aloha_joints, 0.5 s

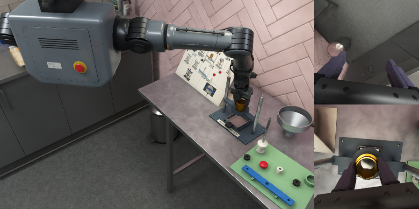R joints 28 91 -77 86 -26 -4 -63, 320 -680 153, 27 -15 -95, -50 -87 0, 49. L joints 39 -2 -4 61 3 -100 2, 636 205 232, 0 0 -100, 0 100 0, 94. Torso joints 671. Base. Camera -885 -476 1159, 74 15 -66, 17 -99 -3
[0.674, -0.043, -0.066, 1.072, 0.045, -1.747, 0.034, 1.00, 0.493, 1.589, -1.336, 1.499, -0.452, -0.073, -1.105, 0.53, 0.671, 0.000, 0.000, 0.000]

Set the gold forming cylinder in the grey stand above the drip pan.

[0.675, -0.043, -0.066, 1.070, 0.046, -1.746, 0.034, 1.00, 0.477, 1.549, -1.346, 1.455, -0.424, -0.072, -1.114, 0.42, 0.671, 0.000, 0.000, 0.000]
